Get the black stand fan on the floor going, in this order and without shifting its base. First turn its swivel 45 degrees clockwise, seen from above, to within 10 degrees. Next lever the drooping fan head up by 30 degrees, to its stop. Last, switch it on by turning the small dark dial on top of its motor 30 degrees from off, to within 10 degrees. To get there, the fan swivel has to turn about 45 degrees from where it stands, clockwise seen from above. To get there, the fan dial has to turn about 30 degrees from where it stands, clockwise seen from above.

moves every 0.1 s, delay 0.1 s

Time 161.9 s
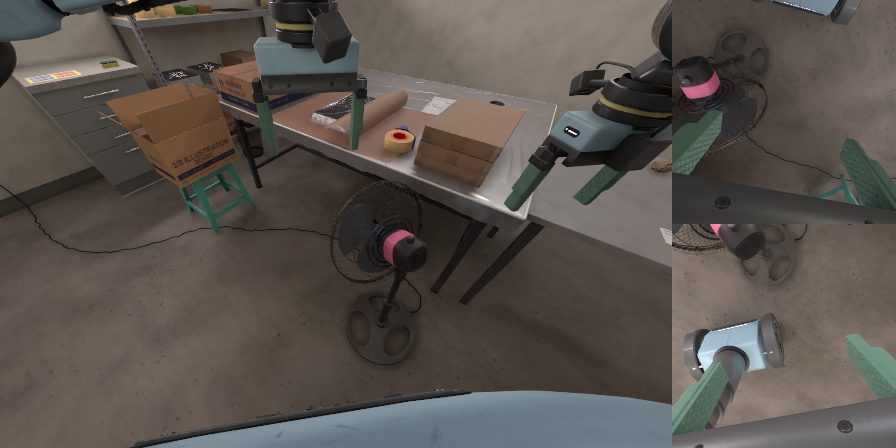C547 R581557312500600500599500513110e634516261 L492543328501600500401501488110e427501294

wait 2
R500501502501499499500
R500502504501498498500
R501503507502497498500
R501504511503496497500
R501504513504495495500e497499508
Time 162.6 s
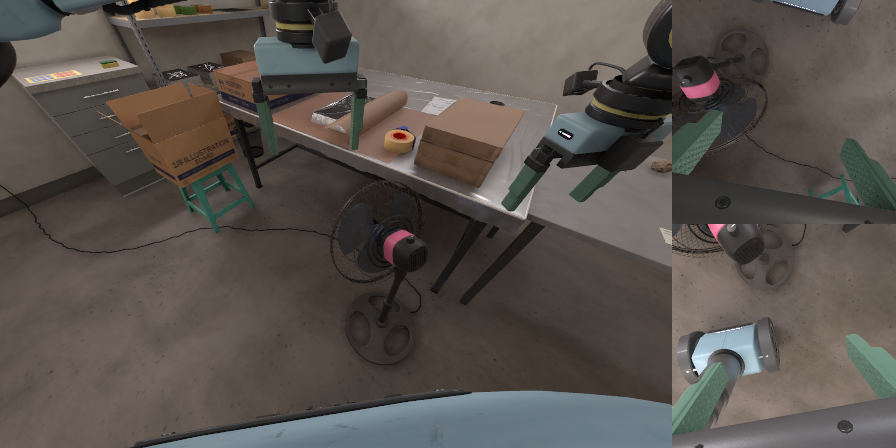C547 R581558315503600503599497516110e634516262 L492543328501600500401501488110e427501294

R500505516505493494500e496501511
R499507519506491494500e495501512
R497508522507489494500e494500513
R496509524507488493500e493500515
R493509526508487492500e492501517
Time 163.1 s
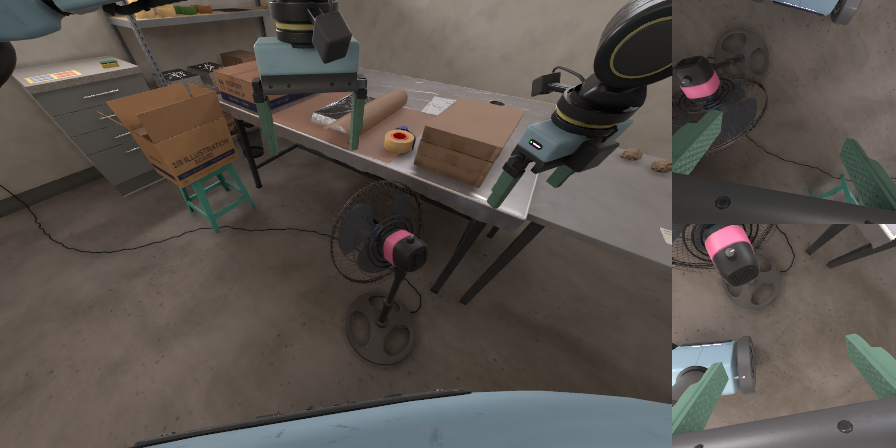C547 R580561325513598514594484531110e631515268 L492543328501600500401501488110e427501294

R491510527508485492500e491504518
R487512528508483492500e490507520
R484513529509481491500e489510521
R479514530509480492500e488513522
R475516530509479493500e487516522
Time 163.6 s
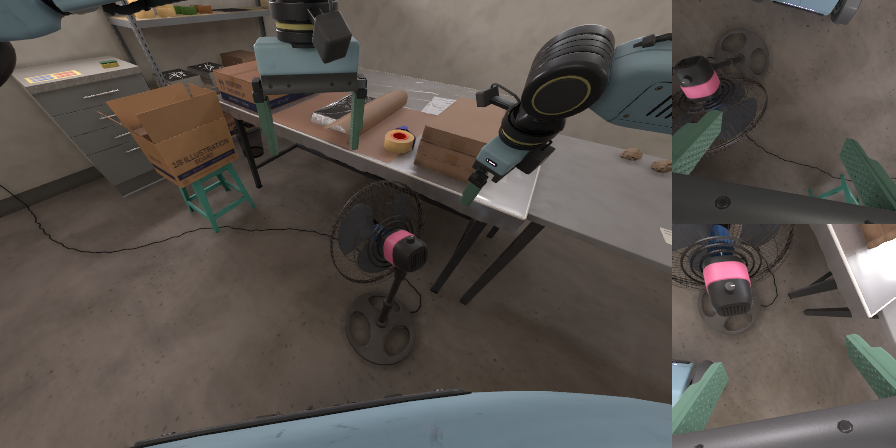C547 R573568340520592534576464554110e626518278 L492543328501600500401501488110e427501294

R471517528509479493500e486519522
R467518526510478494500e485524521
R463519523510477495500e485527519
R461520520510477495500e485531517 Le500499500
R459519517510478496500e485535514
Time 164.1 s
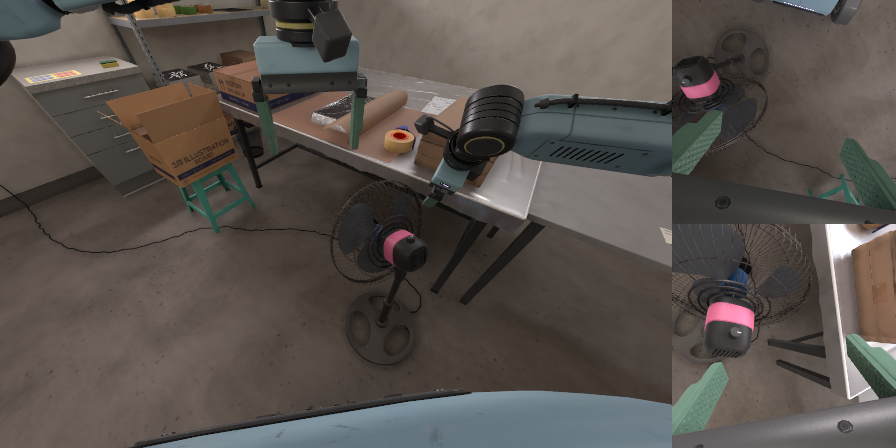C547 R555578354511582556544446571110e618529290 L492543328501600500401501488110e427501294

R458519514510480497500e486535511
R459519511511481498500e484538508
R460518507511482498500e485541504
R463517504511484498500e486542500
R467515502510486499500e486541496
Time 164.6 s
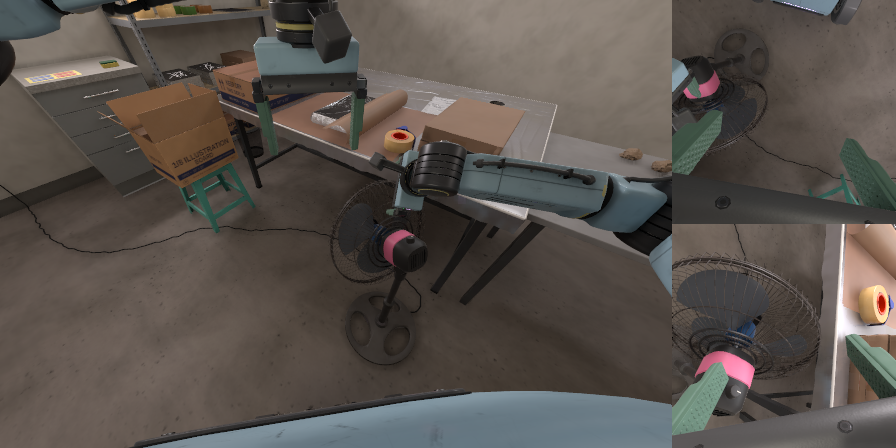C547 R533588360492570571515430570110e610549296 L492543328501600500401501488110e427501294

R470514500510488499500e487541492
R474513499510490499500e487540489
R479513498510492499500e488538486
R484512497510493499500e489536483
R488511496509495498500e490534481
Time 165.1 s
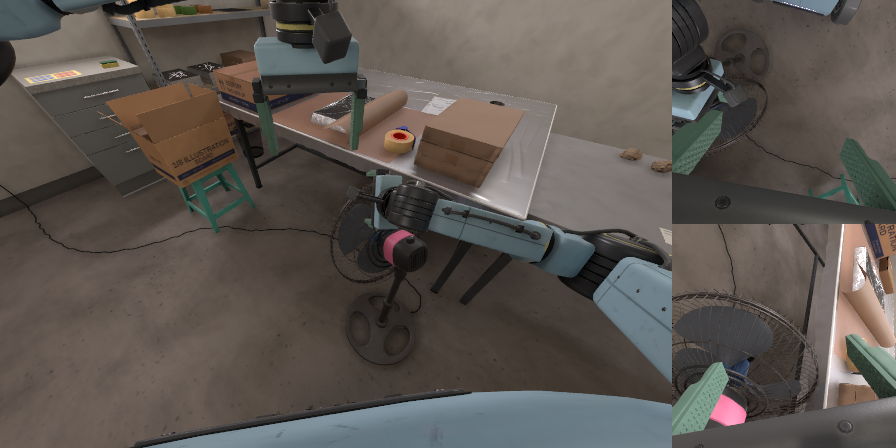C547 R519595360478556580502418557110e602571291 L492543328501600500401501488110e427501294

R492510496508497498500e490530481
R495510496507498497500e491527480
R498510496506499497500e492524480
R500509496505500497500e493521481
R502508496505500497500e494518482
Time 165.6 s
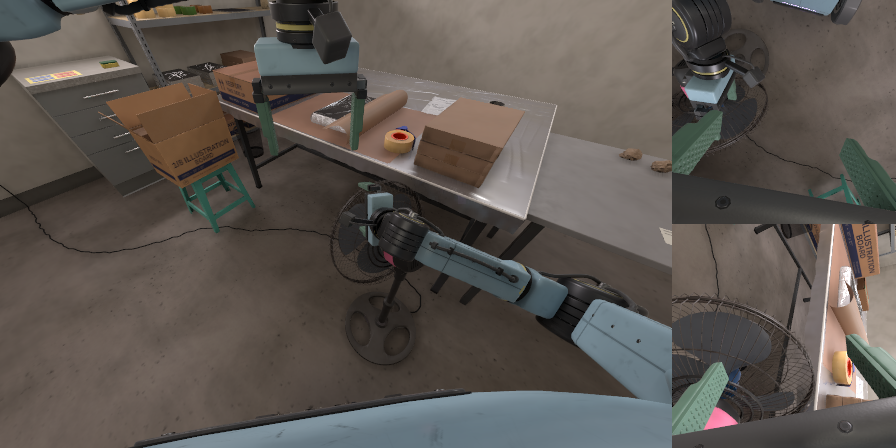C547 R516600358477546586495411546110e597587281 L492543328501600500401501488110e427501294

R502507497504500497500e495515484
R503507497503501498500e496512486
R503505497503501498500e497510489
R502504498e498507492
R501503499501500499500e498504495
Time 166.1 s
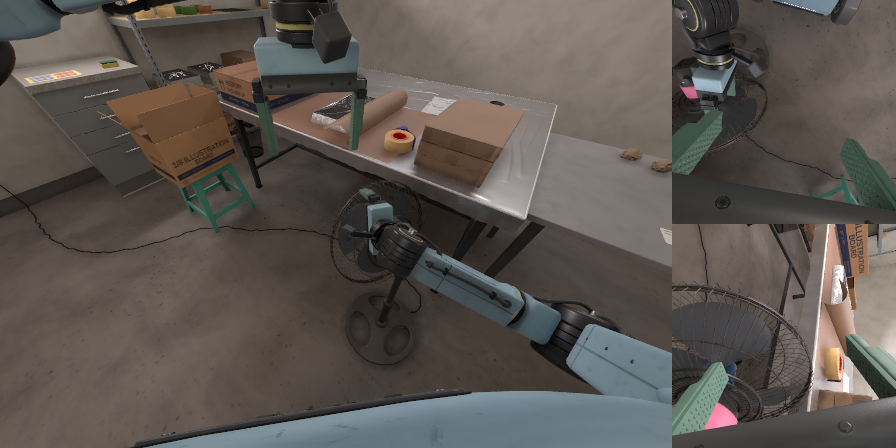C547 R518604357480541589492409540110e595594273 L492543328501600500401501488110e427501294

hold
hold
hold
R500502500 L500503500
R500509500e500509500 L500509500e500510500
R500518500e500518500 L500517500e500518500
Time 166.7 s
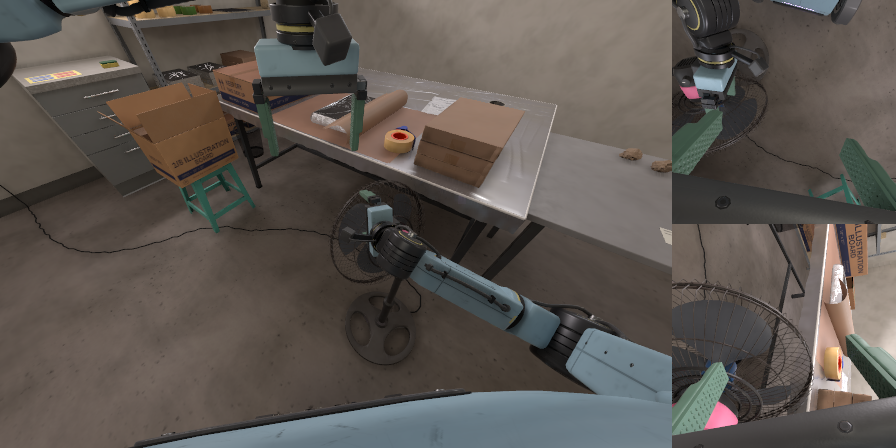C547 R518605357480540589491409539110e594595271 L492543328501600500401501488110e427501294

R500524500e500523499 L500524500e500523500
R500526500e499523498 L500527500e499524501
R500524500e500522499 L500524500e499523501
R500520500e500520500 L500520500e500521500
R500519500e500520501 L500519500e500519500
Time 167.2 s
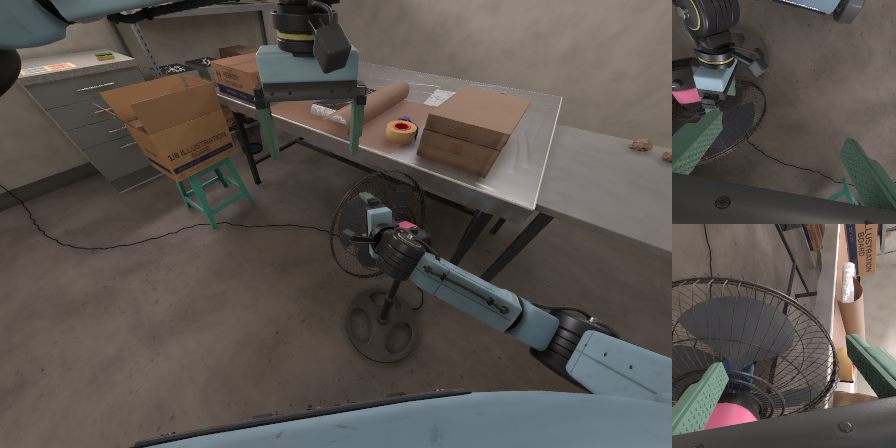C547 R518606357480541589491409540110e594595271 L492545328501600500401501488110e426501294

R500515500e500519502 L500516500e501518499
R500508500e500513502 Le501511499
L500501500
hold
L500501500
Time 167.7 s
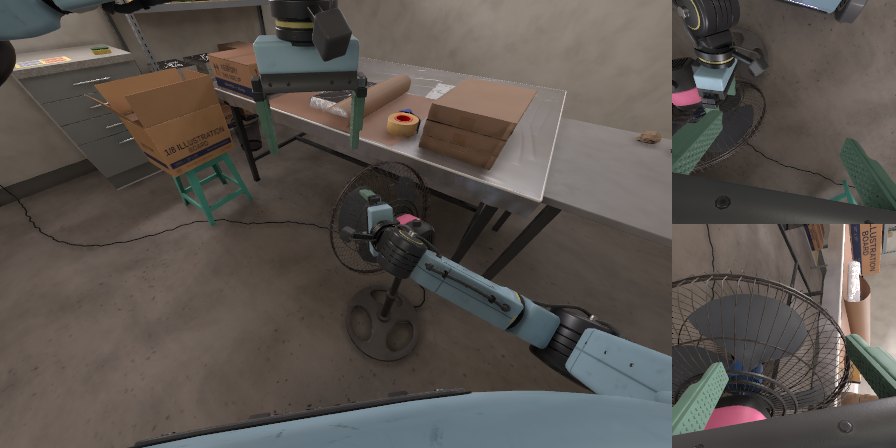C547 R518604357480540589491409539110e594595271 L492543328501600500401501488110e427501294

hold
L500501500500500500460
R495503506 L501505499498498497460
R490506513 L502511499495496494460
R487510522 L503517499493493491460
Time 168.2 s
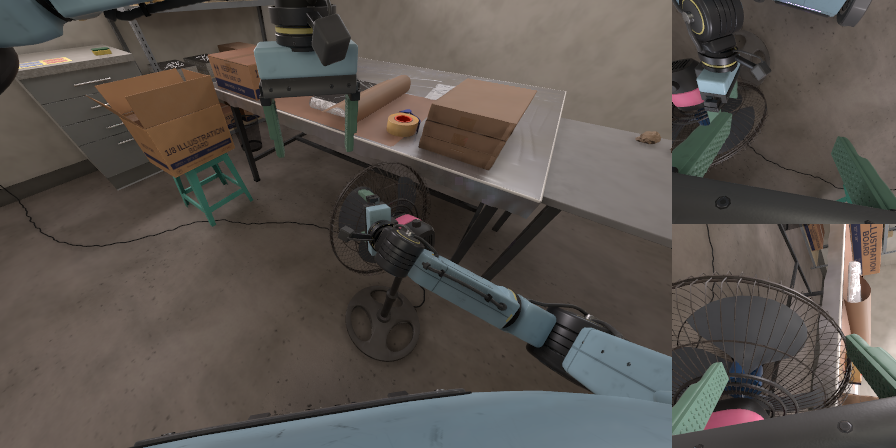C547 R517605359480540589491409540110e593596272 L492544327503600498401503486087e426502294

R487514529 L505521498491491488460
R489512527 L505522498490490488460
R491509521 L505523498490490488460
R497505518500503500500 L506522497490489488464
R503502519500506500500 L505522497489489489500
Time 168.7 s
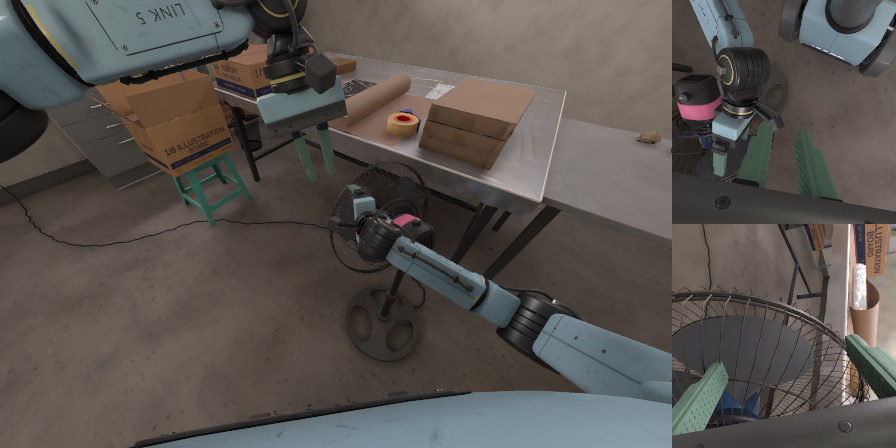C547 R511610371481541589491409540110e584596278 L495556326526595484408519467015e419513296

R508501523500509501500 L504522499488489490500
R512500527500510501500 L505522499488489490500
R514500528500511500500 L505522499489488490500
R516499526501511500500 L505522499489488490500
R518499525501511500500 L505521499488488491500
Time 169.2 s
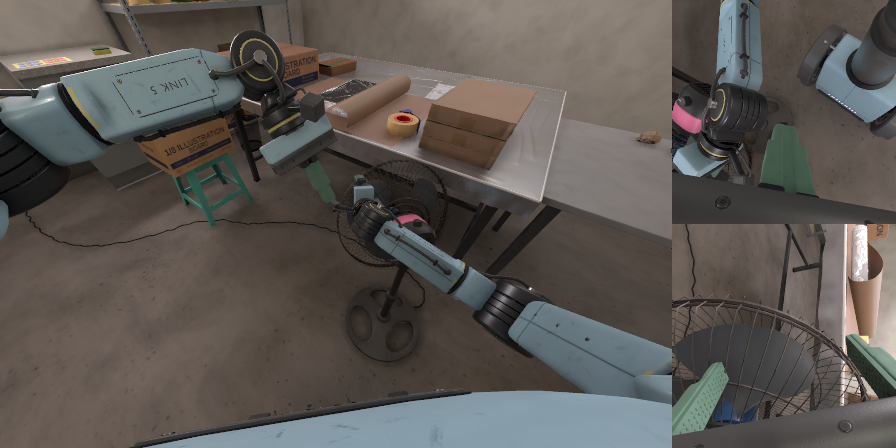C547 R516611384497541591498409541110e575595284 L498567325548583472422526443000e413527296

R520499524500511500500 L504521499488489492500
R521499523500511500500 L504522500488489492500e491521495
R522499521500511500500 L504521500488488492500
R521500518500510500500 L504521500487488493500
R520500514501508500500 L504521499487488493500
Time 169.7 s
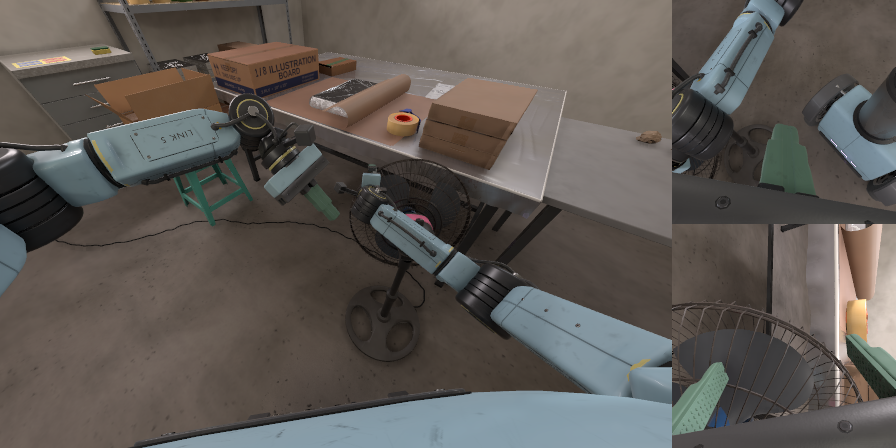C547 R527610397515541590507409541110e568591289 L500578325566567467440521422000e408540294

R515500510501506500500 L504518500489489494500
R511500507500505500500 L503514500491491495500
R506500504 L502508500495495497500
R503500502500501500500 L501504500
hold
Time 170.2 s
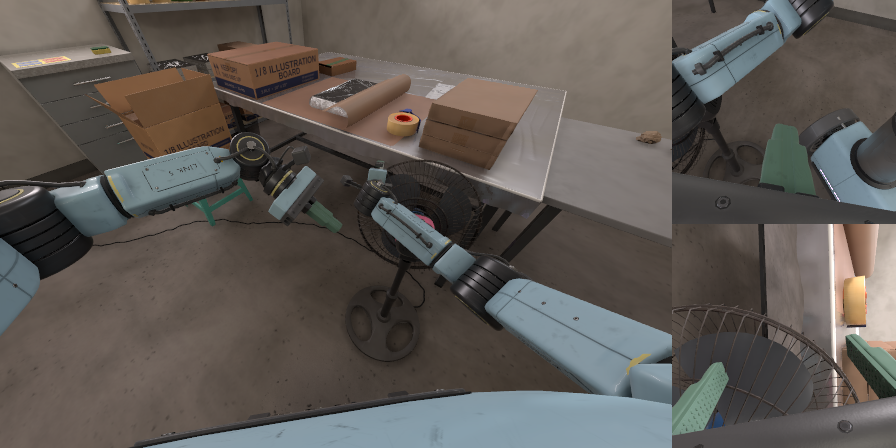C547 R533610401523541588510409540110e566589292 L502586325577556468455512412000e406550291

hold
R497496489 L500499501495496498500
R493491476501501500500 L502498501490491496500
R491488462e512512483 L504498502485486494500
R491487453502501499500e515514479 L506498504482484493500
